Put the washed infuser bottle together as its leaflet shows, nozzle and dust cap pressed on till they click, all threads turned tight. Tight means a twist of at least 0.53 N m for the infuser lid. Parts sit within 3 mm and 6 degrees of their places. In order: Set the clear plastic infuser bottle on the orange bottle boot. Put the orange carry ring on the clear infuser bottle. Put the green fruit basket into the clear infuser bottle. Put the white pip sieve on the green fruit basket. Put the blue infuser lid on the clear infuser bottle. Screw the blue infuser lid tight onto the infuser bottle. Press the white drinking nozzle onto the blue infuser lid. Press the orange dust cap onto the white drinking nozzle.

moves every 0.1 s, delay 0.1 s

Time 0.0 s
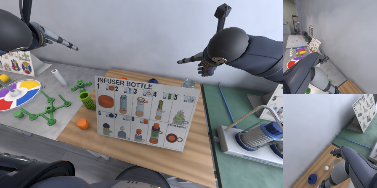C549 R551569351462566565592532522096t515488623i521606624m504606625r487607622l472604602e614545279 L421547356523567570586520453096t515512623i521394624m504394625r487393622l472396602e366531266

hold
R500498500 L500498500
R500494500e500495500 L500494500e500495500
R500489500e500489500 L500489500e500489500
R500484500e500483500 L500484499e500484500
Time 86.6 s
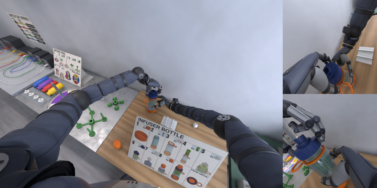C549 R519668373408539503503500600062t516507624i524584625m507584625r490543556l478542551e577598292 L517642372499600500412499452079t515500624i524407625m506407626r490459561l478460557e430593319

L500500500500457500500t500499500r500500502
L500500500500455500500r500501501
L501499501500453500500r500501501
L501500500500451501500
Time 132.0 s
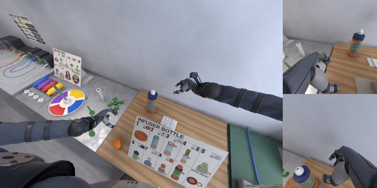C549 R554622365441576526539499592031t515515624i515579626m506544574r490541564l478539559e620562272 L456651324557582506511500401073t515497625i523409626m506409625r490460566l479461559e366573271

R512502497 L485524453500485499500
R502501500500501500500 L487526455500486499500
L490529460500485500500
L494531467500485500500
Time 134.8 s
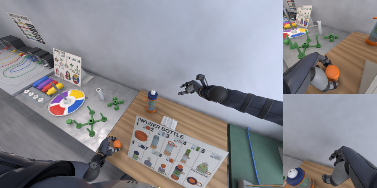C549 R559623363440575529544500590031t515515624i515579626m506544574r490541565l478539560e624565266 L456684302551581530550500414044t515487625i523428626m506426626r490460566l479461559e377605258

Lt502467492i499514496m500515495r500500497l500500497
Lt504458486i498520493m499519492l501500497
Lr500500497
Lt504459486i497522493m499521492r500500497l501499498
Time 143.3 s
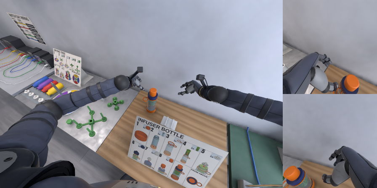C549 R559623363440575529544500590031t515515624i515579626m506544574r490541565l478539560e624565266 L494623375556580521534500406059t515491624i524417625m506417625r490460563l478460556e403596307

L463502508502487496500r500500502e481498487
L469504507502489497500r500500502l501500502e485497490
L477503505501492498500
L488502503500496499500
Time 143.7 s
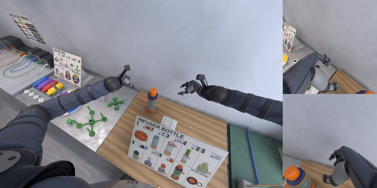C549 R559623364440575529544500590031t515515624i515579626m506544574r490541565l478539560e624565266 L478622380556575535552500415059t515490624i524417625m506417625r490460565l478460558e394595301

Ll500500501
hold
hold
hold
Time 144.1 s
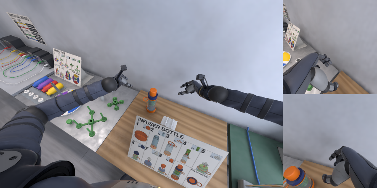C549 R559623363440575529544500590031t515515624i515579626m506544574r490541565l478539560e624565266 L474623380555575537555500417059t515490624i524417625m506417625r490460566l479461559e393595300

hold
hold
hold
hold
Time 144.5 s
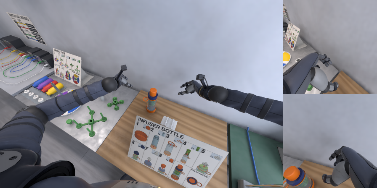C549 R559623363440575529544500590031t515515624i515579626m506544574r490541565l478539560e624565266 L475623380555575537555500417059t515490624i524417625m506417625r490460566l479461559e393595300

hold
hold
hold
hold
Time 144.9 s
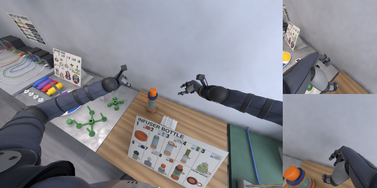C549 R559623363440575529544500590031t515515624i515579626m506544574r490541565l478539560e624565266 L475623380555575537555500417059t515490624i524417625m506417625r490460566l479461559e393595300

done
